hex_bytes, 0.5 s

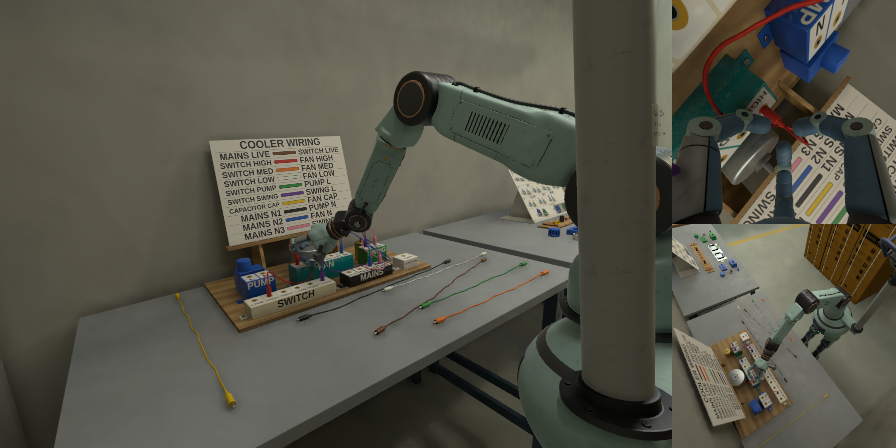R -134 310 1007, -75 51 42, -43 -86 28, 26, tips 0 -24 134, 16 10 133, -17 10 133. Base. Camera 1227, -1 22 98, 100 6 0

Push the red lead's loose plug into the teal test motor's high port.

8108942E48F38918B0D4780083A7FB800800800800800800800800800
